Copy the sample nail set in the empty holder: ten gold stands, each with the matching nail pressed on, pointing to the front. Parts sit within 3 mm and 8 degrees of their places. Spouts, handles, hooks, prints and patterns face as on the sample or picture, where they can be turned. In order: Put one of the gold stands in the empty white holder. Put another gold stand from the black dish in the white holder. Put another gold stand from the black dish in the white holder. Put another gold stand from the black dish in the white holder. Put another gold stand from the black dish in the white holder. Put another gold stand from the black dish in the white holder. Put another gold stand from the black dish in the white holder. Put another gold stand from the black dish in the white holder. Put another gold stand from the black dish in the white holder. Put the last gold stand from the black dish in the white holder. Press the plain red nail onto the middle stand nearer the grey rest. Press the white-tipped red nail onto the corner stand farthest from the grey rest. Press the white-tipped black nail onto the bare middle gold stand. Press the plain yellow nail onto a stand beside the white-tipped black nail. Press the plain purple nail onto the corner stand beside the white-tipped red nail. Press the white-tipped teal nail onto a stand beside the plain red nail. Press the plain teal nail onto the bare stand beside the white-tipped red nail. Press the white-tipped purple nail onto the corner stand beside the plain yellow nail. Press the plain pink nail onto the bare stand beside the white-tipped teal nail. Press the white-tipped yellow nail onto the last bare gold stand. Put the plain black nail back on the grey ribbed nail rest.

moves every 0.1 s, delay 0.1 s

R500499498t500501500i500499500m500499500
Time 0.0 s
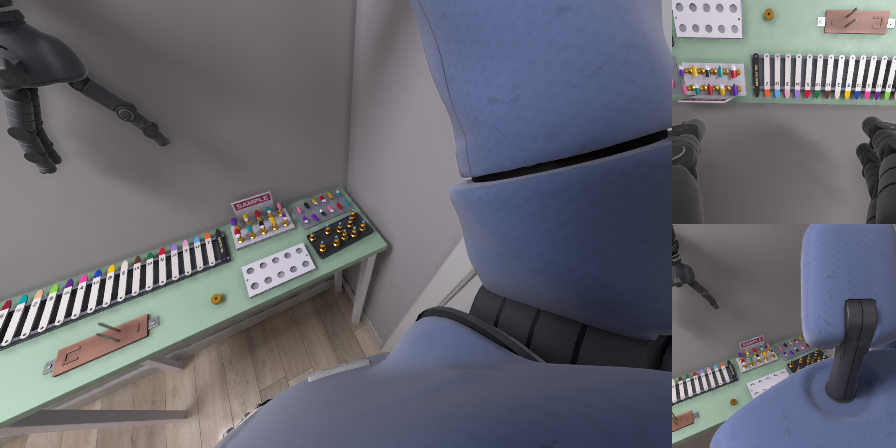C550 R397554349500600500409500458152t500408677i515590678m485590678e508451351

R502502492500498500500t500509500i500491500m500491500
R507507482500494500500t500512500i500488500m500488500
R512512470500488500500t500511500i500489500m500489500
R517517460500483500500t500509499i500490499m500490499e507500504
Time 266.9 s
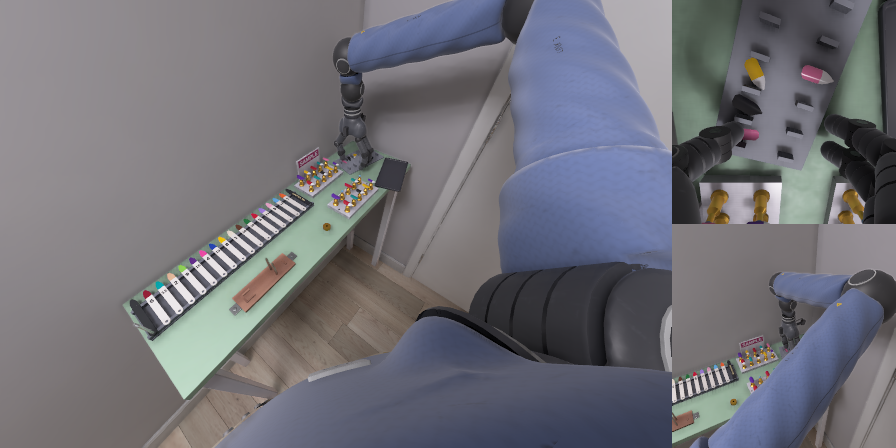C550 R524631451507600495579492439081t500447676i515551678m485551678e598508389

hold
R500499499
Rt500502500
hold
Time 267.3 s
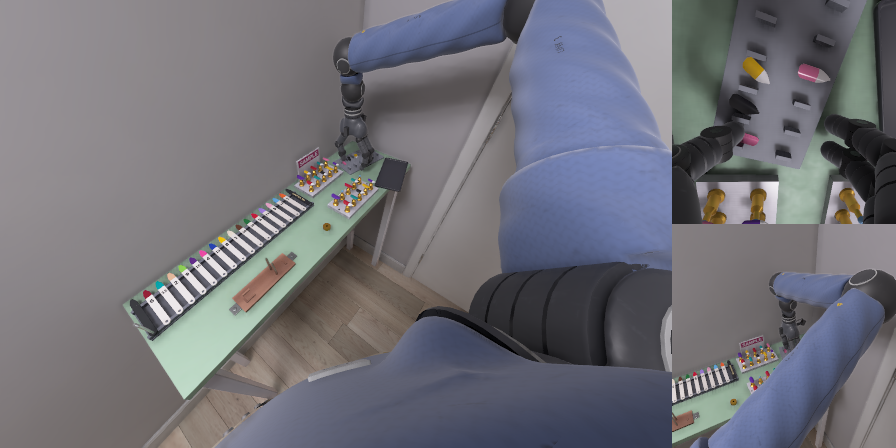C550 R524631451506600495579492439081t500447677i515551678m485551678e598508389

hold
R501499497500499499500
R501498495
R502498494499499499500
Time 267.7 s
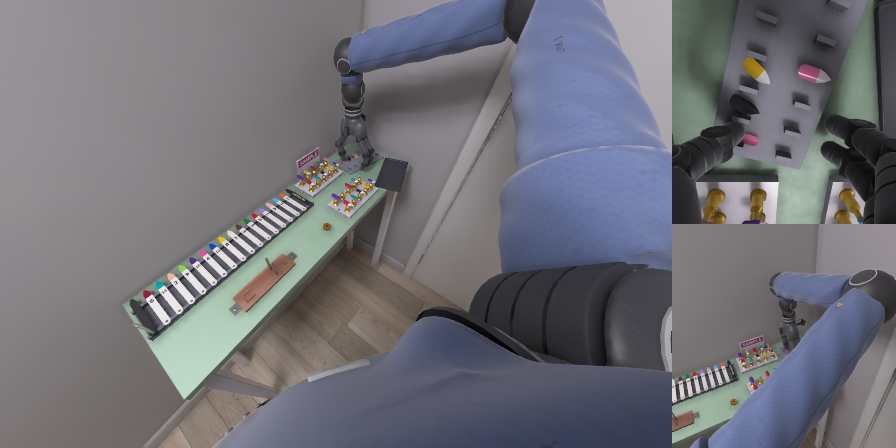C550 R524631450507600495579492440080t500448677i515551678m485551678e598508389

R502498494
R502498495499500499500
R503498495t500500499
R502498496500500499500
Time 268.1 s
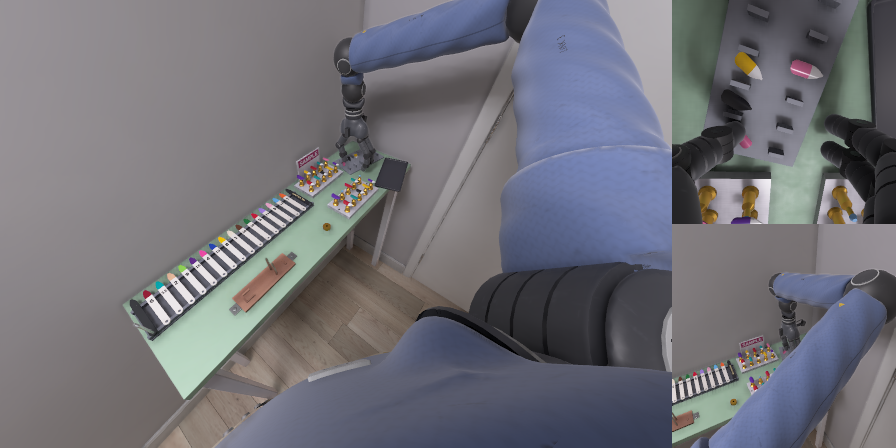C550 R525631449508600494580490440080t500449677i515551678m485551678e599507389

hold
Rt500499500
hold
hold
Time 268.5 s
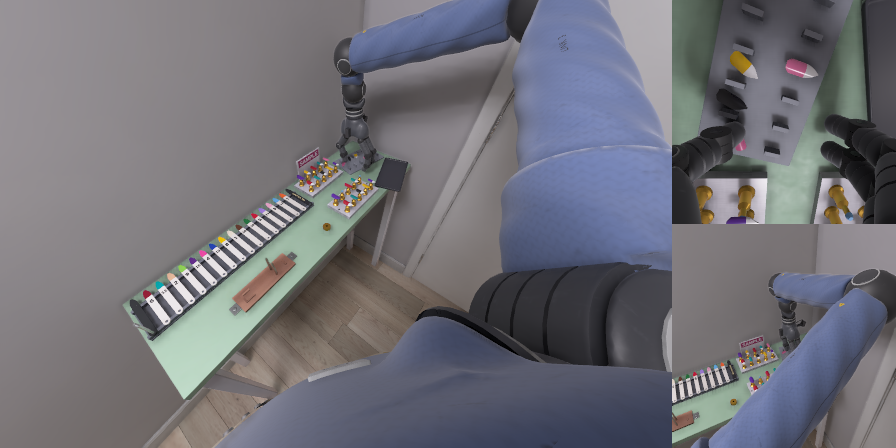C550 R525631448508599494580490440080t500448676i515551678m485551678e599507389

hold
R499497499
R499494499500499500500
R500489501499495499500
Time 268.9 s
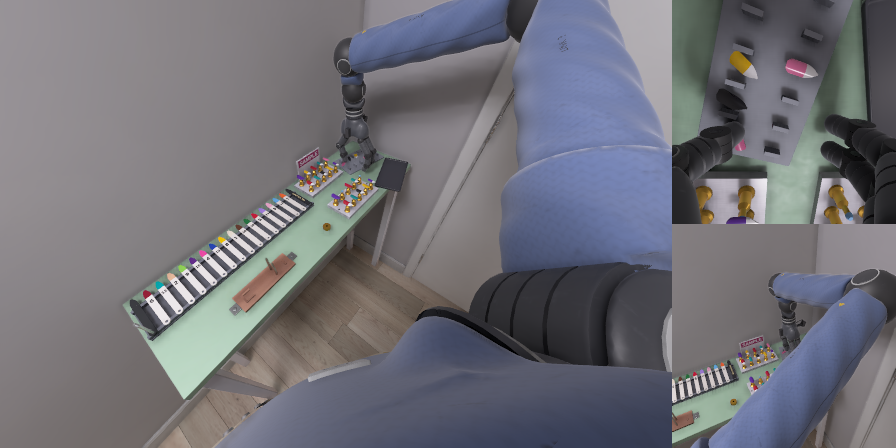C550 R525630448508599494580490440080t500448676i515551678m485551678e599507388

R501486501499489498500
R497488498499480498500
R494493495499473498500
R494499495500475498500e487492501
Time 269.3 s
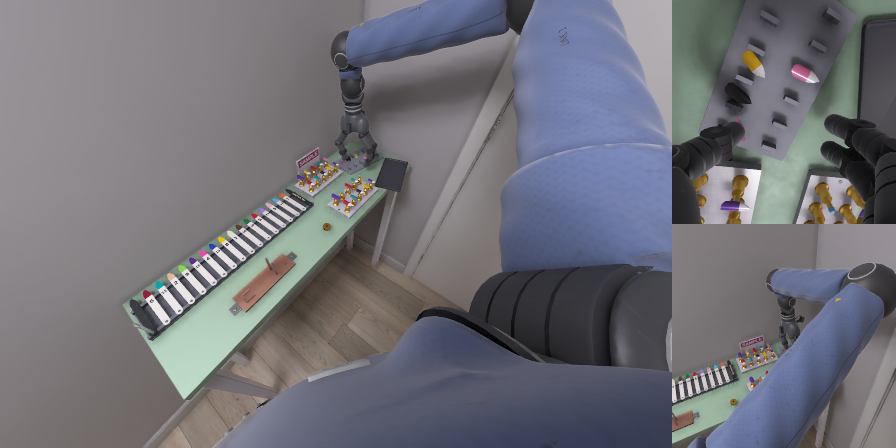C550 R525626448512599495591487461080t500448676i515551678m485551678e595503388

R495504496500481499500
R497506498500489500500
R500507499
R501506499
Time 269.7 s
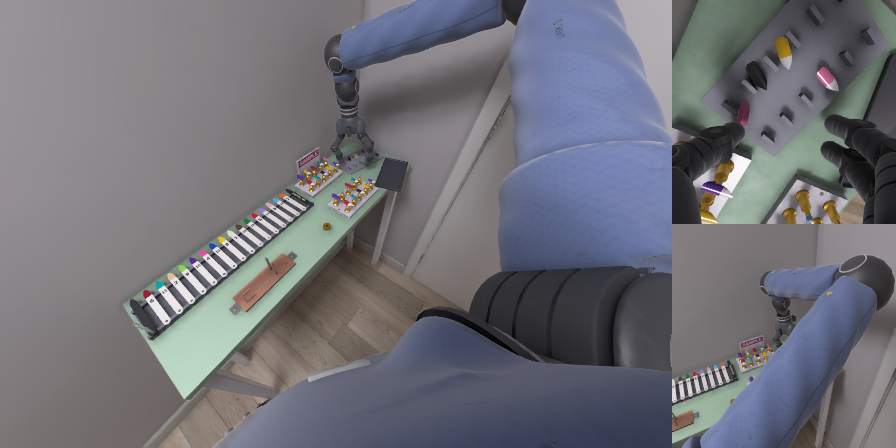C550 R524628448514599498598486484080t500448676i515551678m485551678e593502389

R500503499
hold
hold
hold
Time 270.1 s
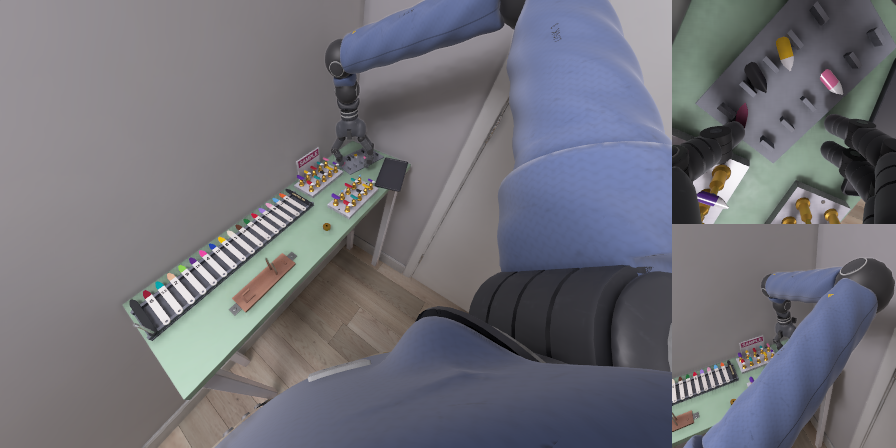C550 R524630448514599498598486483080t500448676i515551678m485551678e593502389

hold
R504498500
R508498501
R508499502
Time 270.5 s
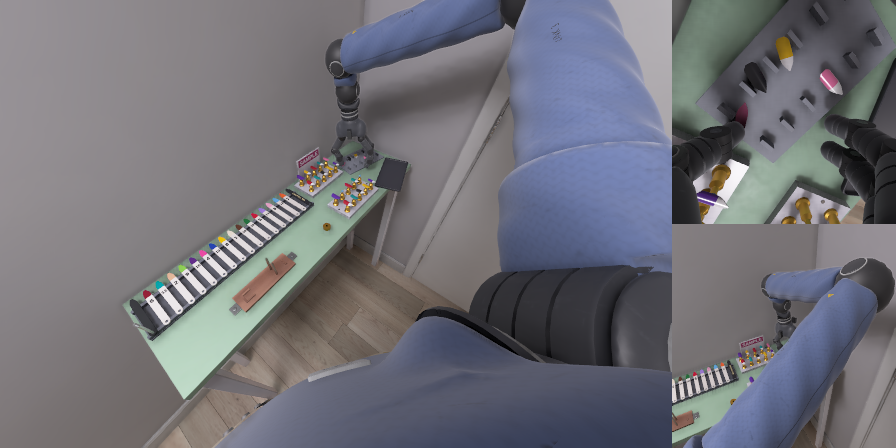C550 R525630448514599498598486483080t500448676i515551678m485551678e595502388

R506499502500502500500
R504498497500512500500
R502498491500522500500
R502498488500524500500
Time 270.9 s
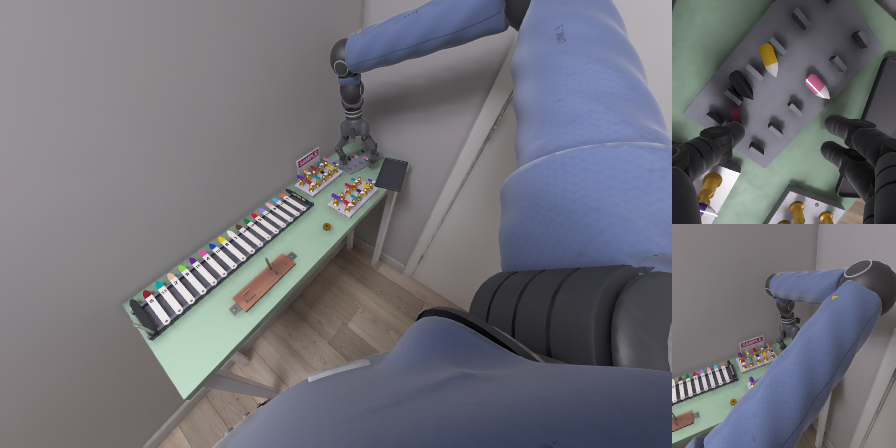C550 R528630448513599496595486471080t500448676i515551678m485551678e597504388

R502498489500521499500e505505500
R500498493500513500500
hold
hold
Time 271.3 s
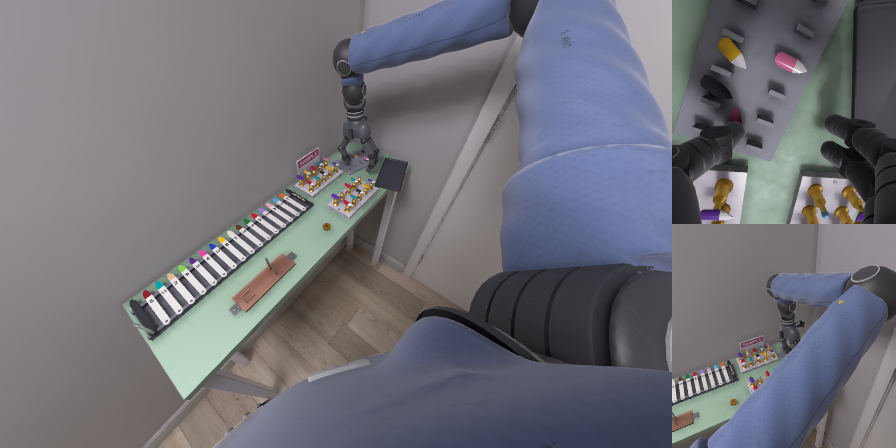C550 R528630444512599493584486448080t500448676i515551678m485551678e599505388

hold
hold
hold
R498498500
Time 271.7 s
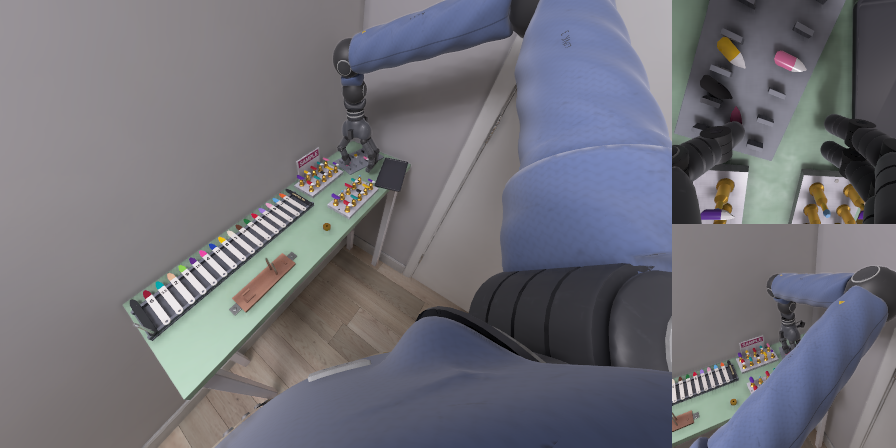C550 R528630444512599493584486448080t500448676i515551678m485551678e599505388

R496497502500501500500
R497497503500503500500
R499498503500506500500
R501499500500508500500
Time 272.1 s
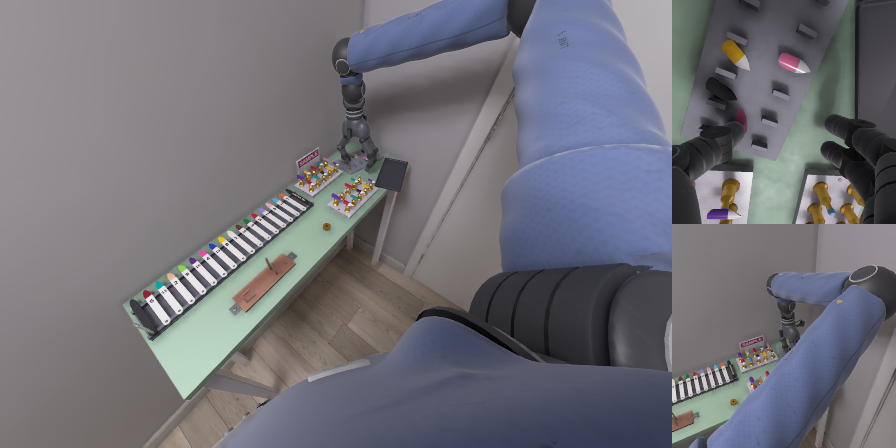C550 R527630446511599492583486445080t500448676i515551678m485551678e598506388

R502500497501508499500
hold
R500498498500501500500
R499498499
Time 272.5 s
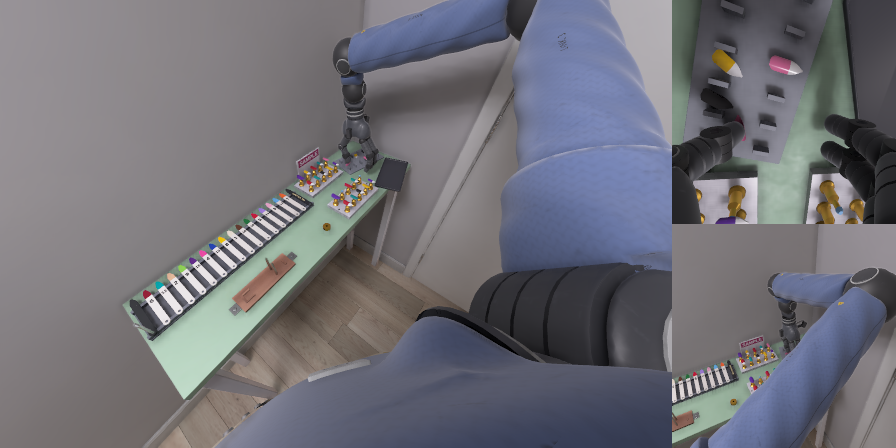C550 R528630446511599492577486438080t500448676i515551678m485551678e598507388

hold
hold
R500498496500503500500
R500498493500506500500
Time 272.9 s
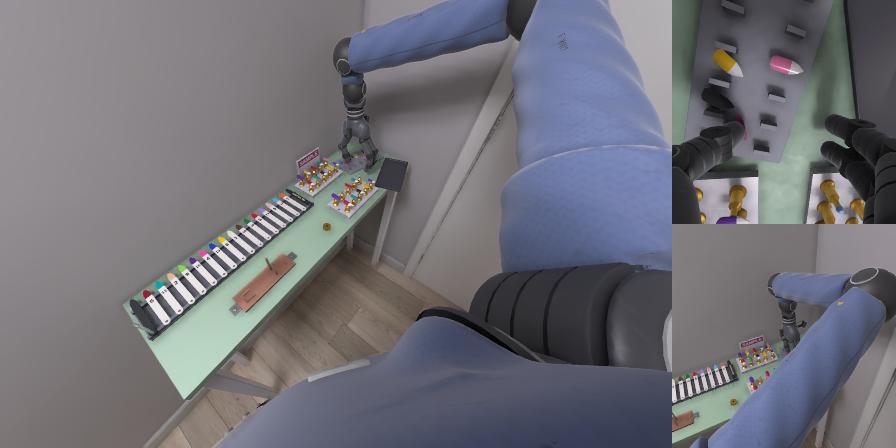C550 R528630445511599491576486437080t500448676i515551678m485551678e599507388

R500499492500506500500
R501499493
R504498497500493500500
R506498500500484500500
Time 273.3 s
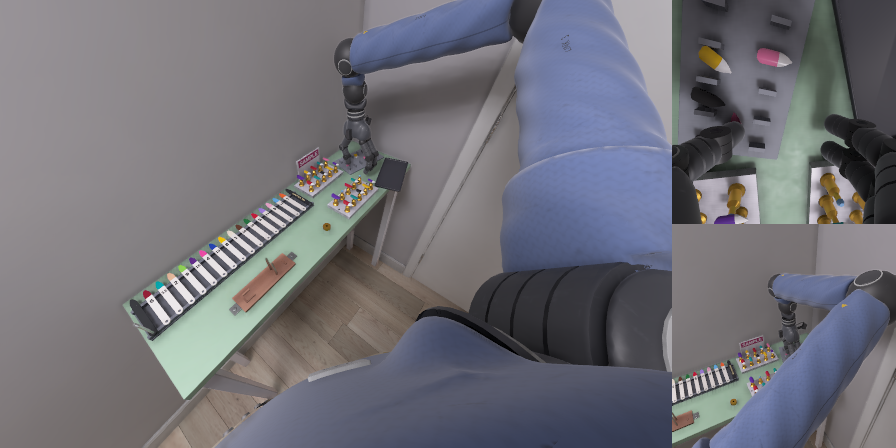C550 R529630443511599491576486436080t500448676i515551678m485551678e601507388

R504498500500488500500
hold
hold
hold
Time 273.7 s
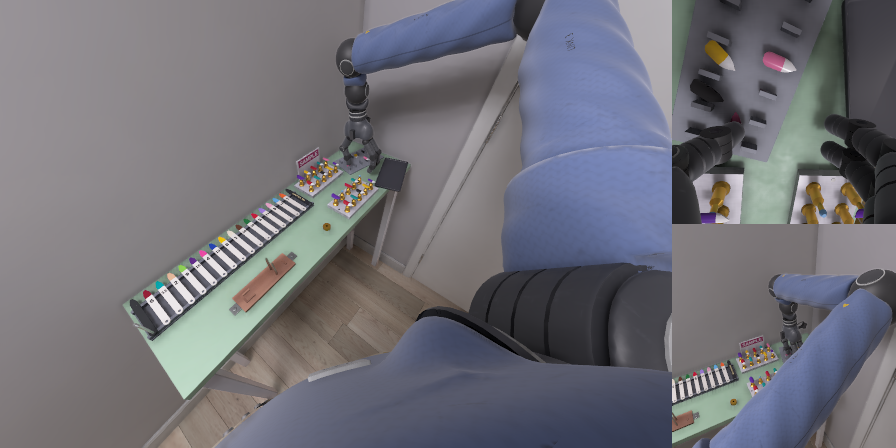C550 R530630444512599492582486445080t500448676i515551678m485551678e601507387

hold
R502498498500498500500
R504498497500497500500
R503498495500502500500
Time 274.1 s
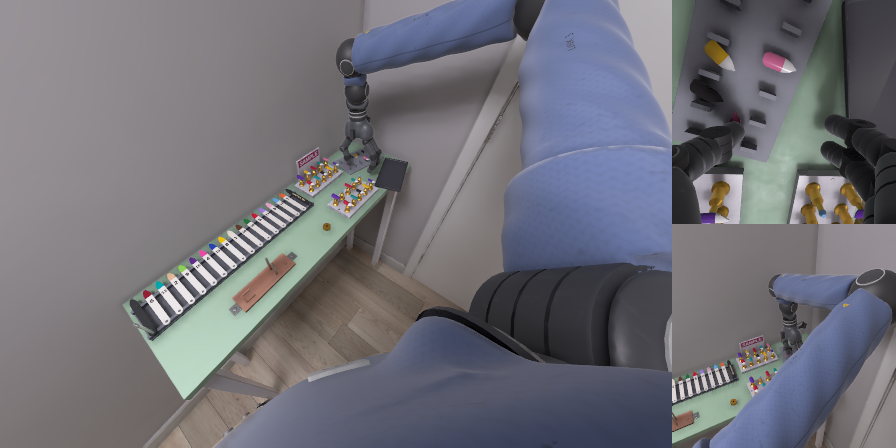C550 R531630443512599492583486446080t500448676i515551678m485551678e602506387

R501498493500508500500e502502500
R500499492500511500500
R500498492501511500500
R502498492
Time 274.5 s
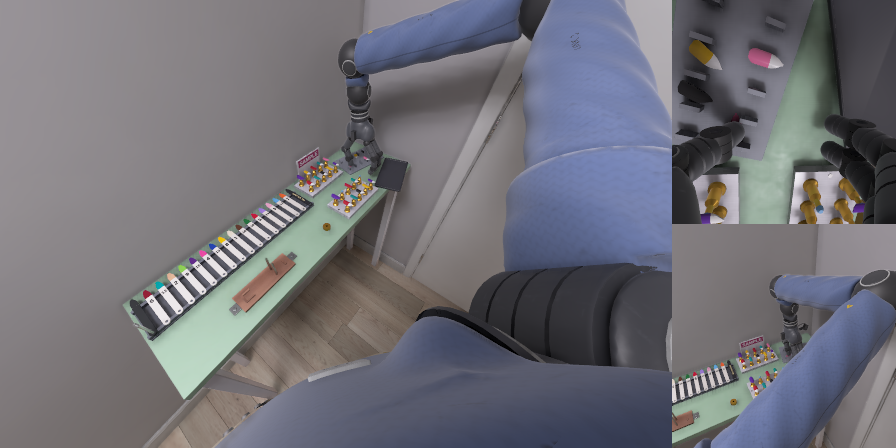C550 R531630441511599491576486437080t500448676i515551678m485551678e605507386

R503498493500502500500
R501498495
hold
Rt500501501
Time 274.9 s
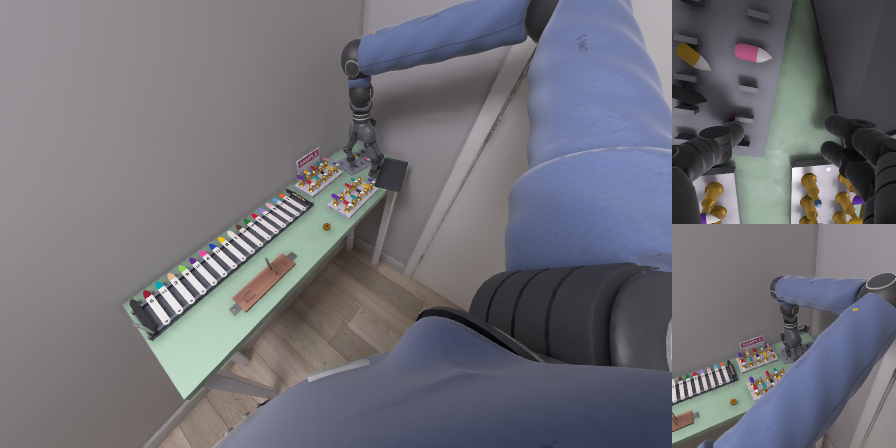C550 R532630439510599491574487434081t500447676i515551678m485551678e606507386

hold
hold
hold
R499499501500498500500t500500499
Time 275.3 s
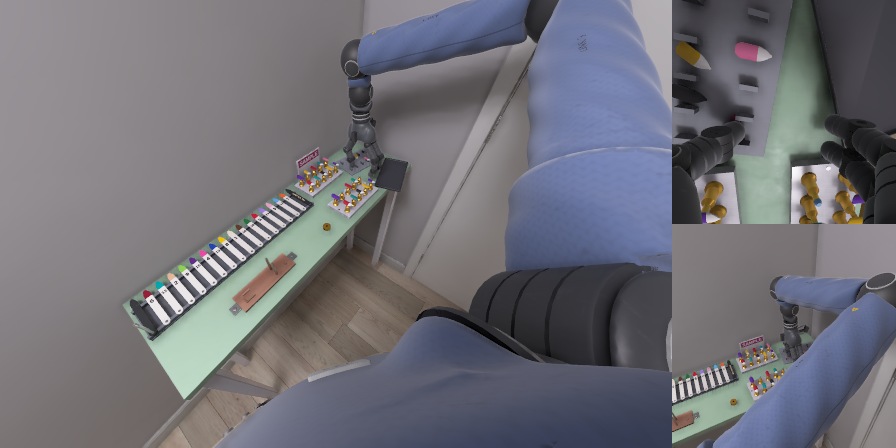C550 R532630439510599491574486434080t500448677i515551678m485551678e606507386

R499498503500496500500
R496498504
R494497505501499501500
R494498504502500502500
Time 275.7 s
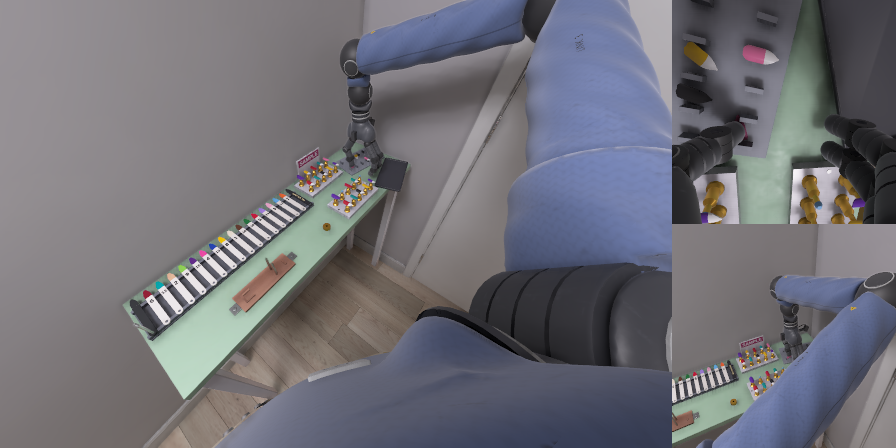C550 R531630441510599491577487437080t500448676i515551678m485551678e604507387

R495498503502500502500
hold
hold
hold
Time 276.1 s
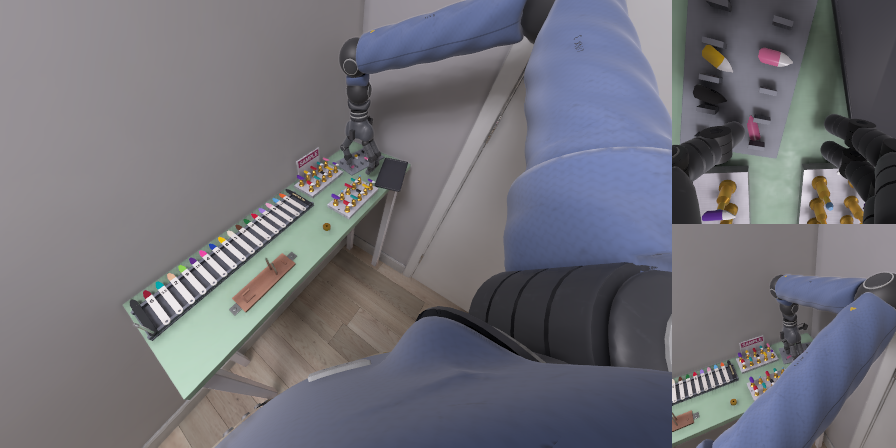C550 R529630442508599493577489437080t500448676i515551678m485551678e605507386

R499498499
hold
R502498501500491500500
R507499506500474500500e496495500
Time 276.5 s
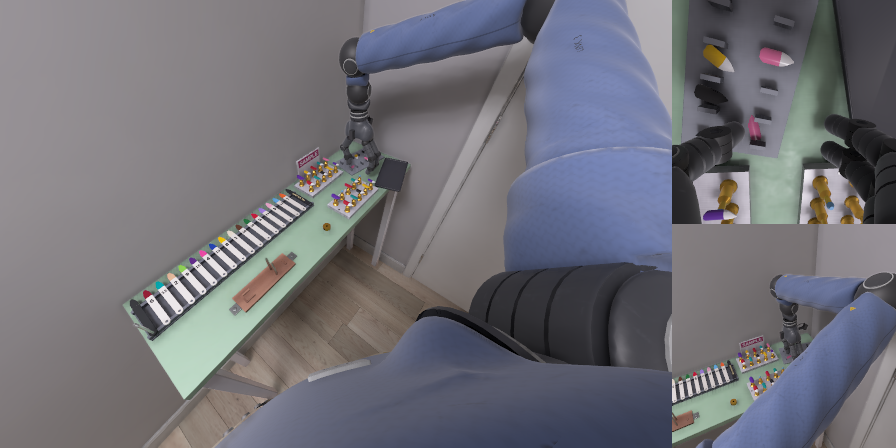C550 R530630443509599494580489441080t500448676i515551678m485551678e605507386

R509500510501463500500e495492499
R509500512501459500500e496493499
R506500508500469500500
R503498503500485500500
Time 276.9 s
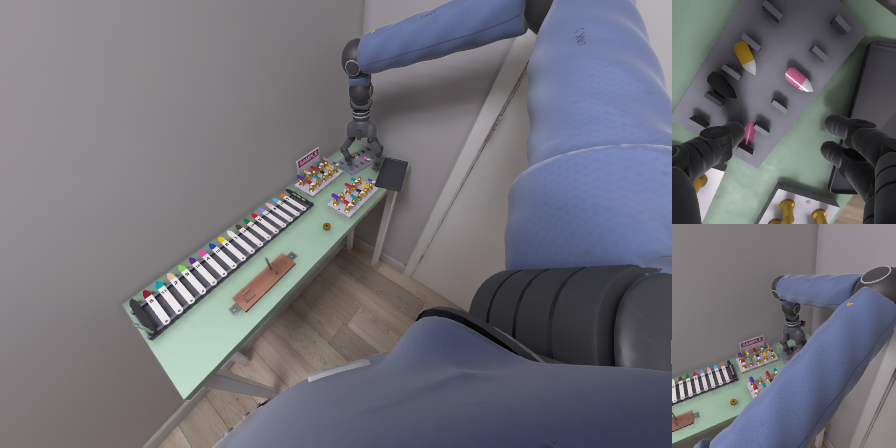C550 R533630448510599498599490487080t500448676i515551678m485551678e604503386

hold
hold
hold
R501498499501497500500
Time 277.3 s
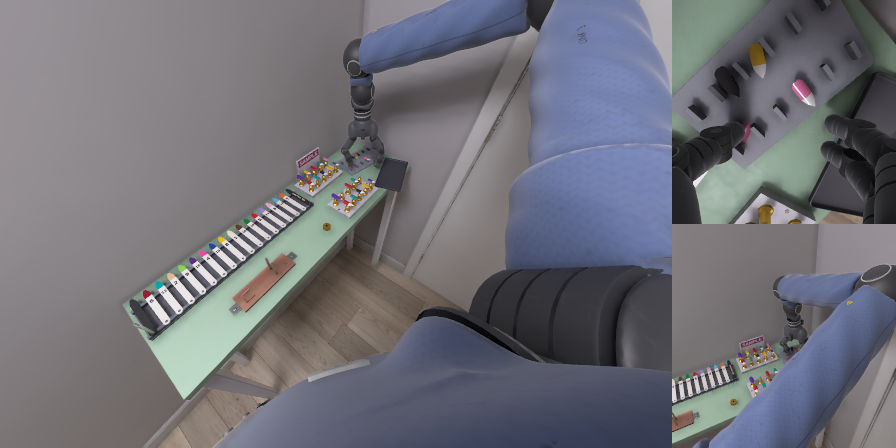C550 R533630448510599499599490494080t500448676i515551678m485551678e604503385

R503499498501493500500
R504499496500495500500
R504498495
R502498496
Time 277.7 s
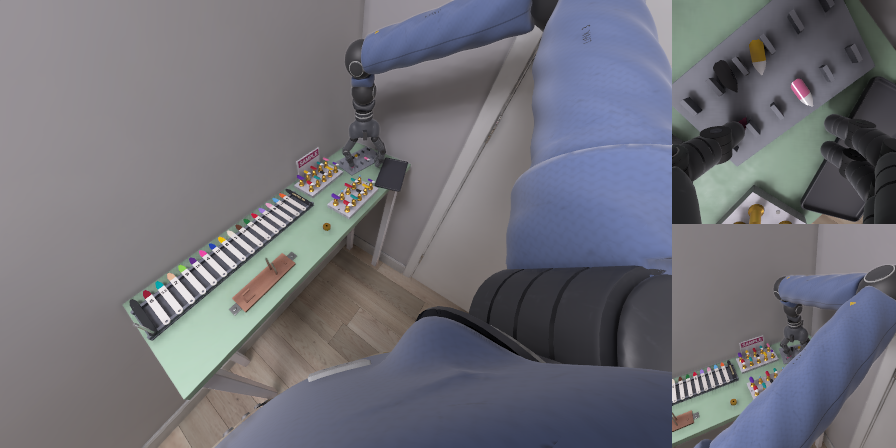C550 R535630447510599500599490501080t500448676i515551678m485551678e606503384

hold
hold
hold
hold
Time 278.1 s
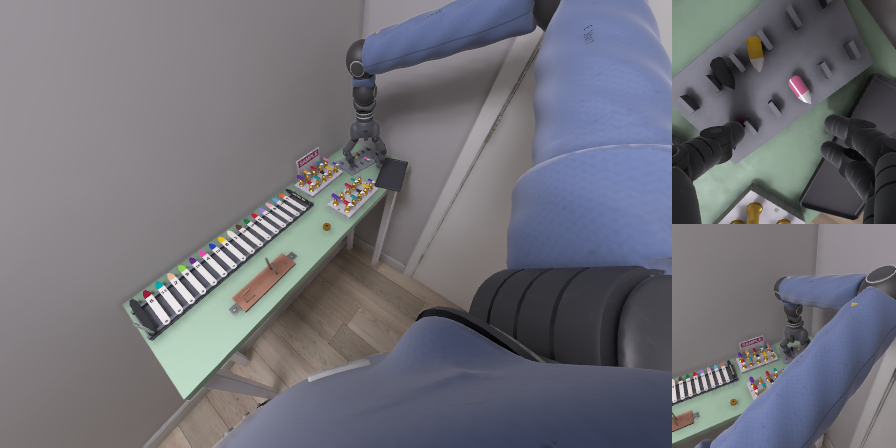C550 R535630447510599500599490501080t500448676i515551678m485551678e606503384

R499498490500519499500
R498498481500539498500e500508503
R496498478499546497500e498509504
R494497480499543498500e499511504
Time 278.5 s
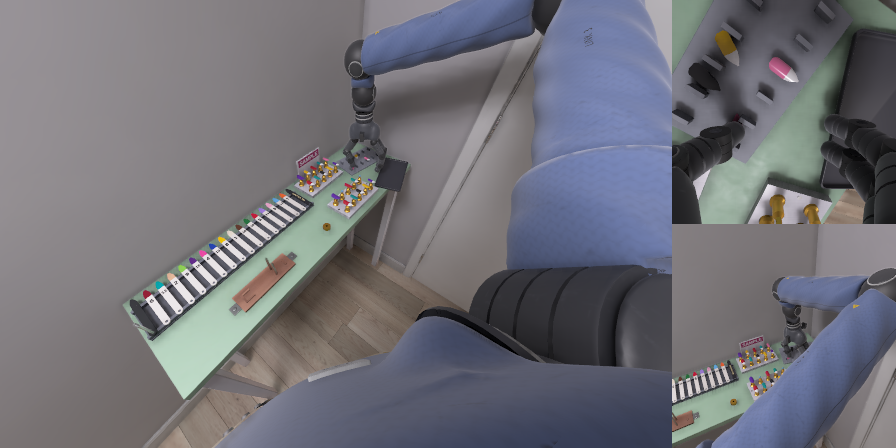C550 R534630441511599495589487456081t500448676i515551678m485551678e607505385

R496497485499531498500
R499498489498517498500
R500498494498507499500
hold
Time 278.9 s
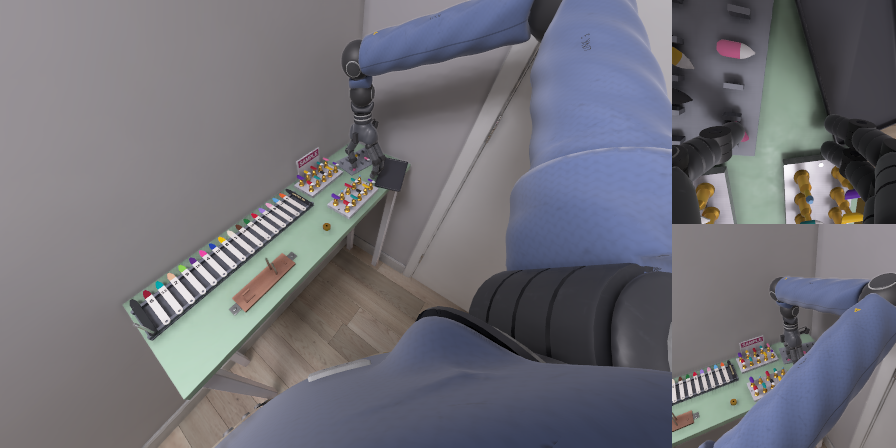C550 R534630436511599489570484431081t500448676i515551678m485551678e607507385

hold
R500499498500500500500
hold
R499498499
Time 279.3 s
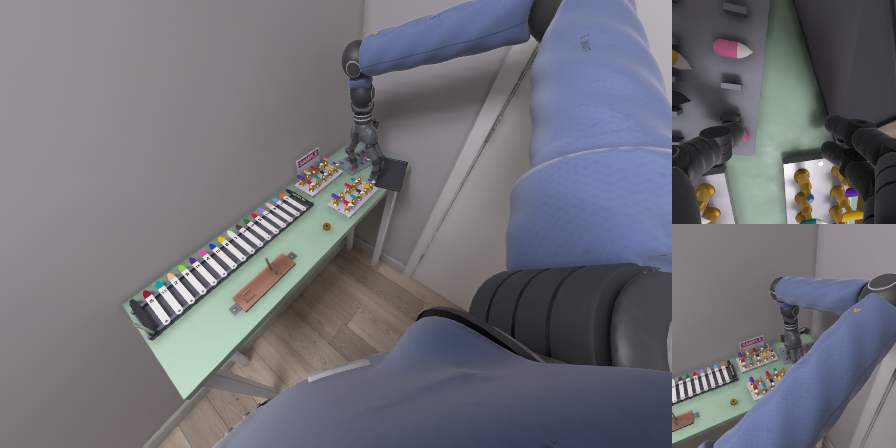C550 R534630436511599489570484430081t500448676i515551678m485551678e607507385

R499498499
R500498499500498500500
R504499499501490501500
R508499501501480501500
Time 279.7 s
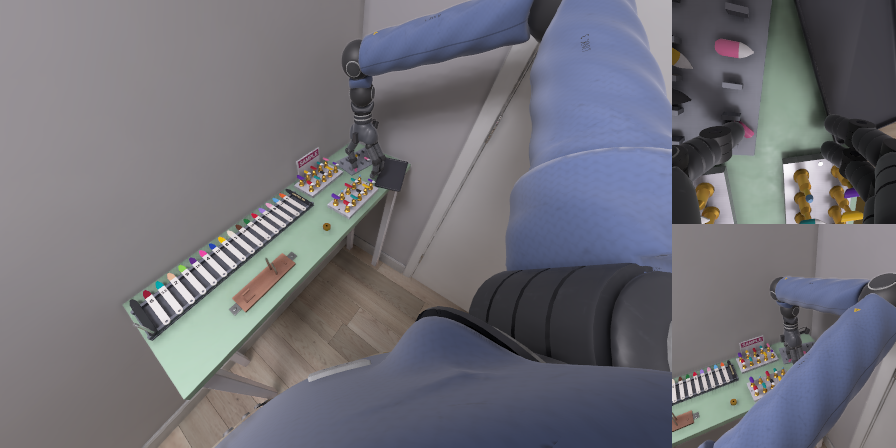C550 R534630436511599490575485435081t500448676i515551678m485551678e608507385

R510499504501471501500e501495498
R509498507501466500500e500493498
R509498507501473500500e500497499
R508499505500483500500e502500499
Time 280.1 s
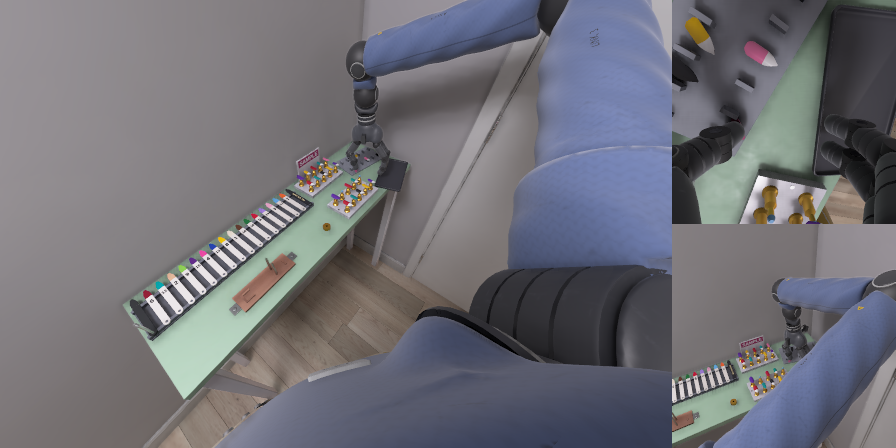C550 R539630440513599496595486473081t500448676i515551678m485551678e609504384

R508499502500494500500e503501499
R507498497500505500500
R504498491500519500500t500501501
R500498488500527499500
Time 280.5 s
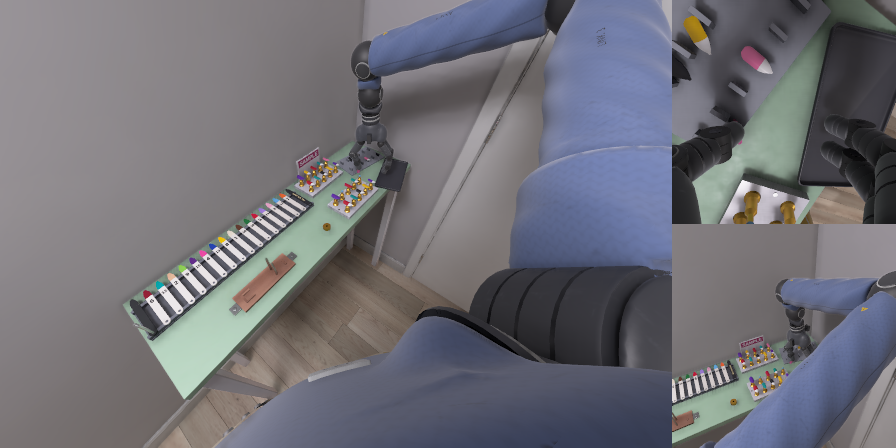C550 R542630439513599495593486466080t500448676i515551678m485551678e612505382

R499498491500519499500
hold
hold
hold
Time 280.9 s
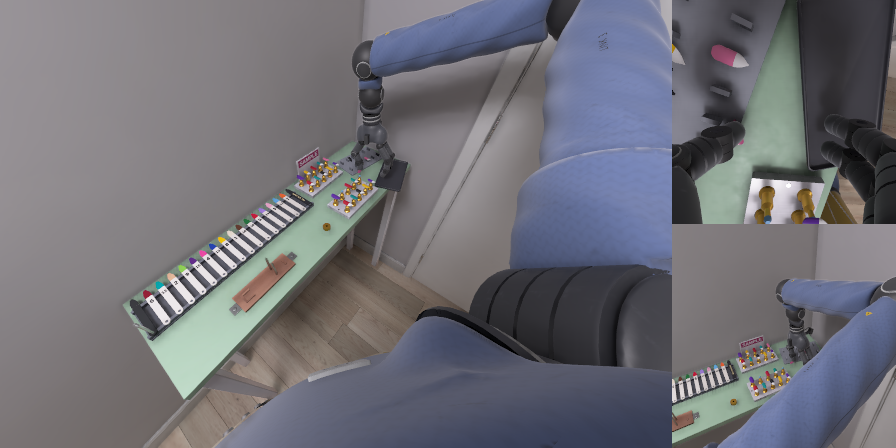C550 R541630437512599493586486451080t500448677i515551678m485551678e613506382

hold
Rt500500499
R501499498
R502499497500501500500
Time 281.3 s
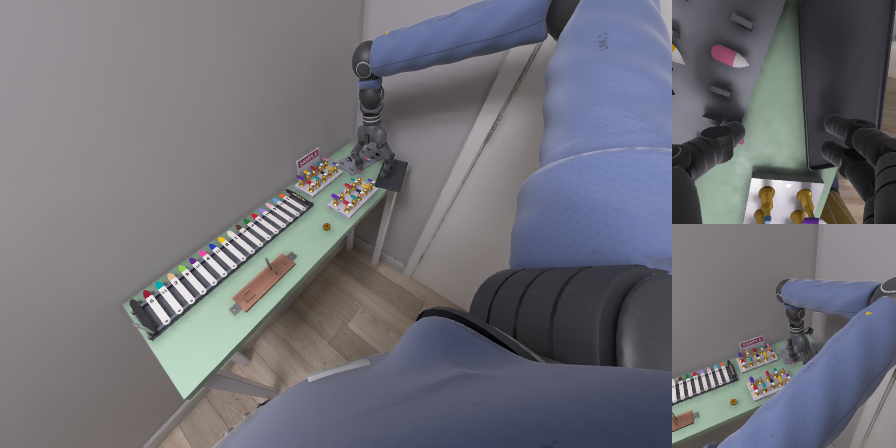C550 R542630437512599493586486451080t500448676i515551678m485551678e613506382

R500498494500509500500
R497498490501517500500
R495499488501520500500e503505500
R495499489500518500500
